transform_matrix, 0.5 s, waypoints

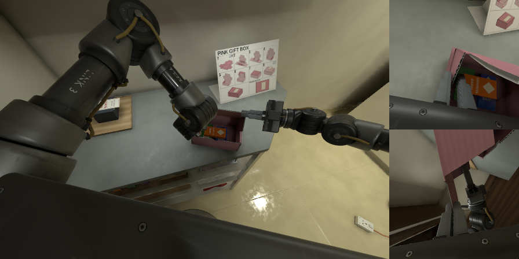R 524 -98 240, 12 98 -16, -80 0 -61, 2. L 532 91 142, 69 1 -72, 5 -100 3, 12. Base. Head 11 54. Camera 121 14 653, 57 12 -81, 20 -98 0
right matrix: 0.594 -0.795 0.120 0.524 -0.204 -0.004 0.979 -0.098 -0.778 -0.606 -0.165 0.240; gripper: 0.002
left matrix: 0.718 0.047 0.695 0.532 0.054 -0.998 0.012 0.091 0.694 0.029 -0.719 0.142; gripper: 0.012
base: 0.000 0.000 0.000
head: 0.200 0.948

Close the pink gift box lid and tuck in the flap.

right matrix: 0.593 -0.796 0.123 0.523 -0.207 -0.003 0.978 -0.098 -0.779 -0.605 -0.166 0.239; gripper: 0.000
left matrix: 0.736 0.126 0.665 0.499 0.128 -0.991 0.045 0.117 0.665 0.052 -0.745 0.178
head: 0.198 0.948
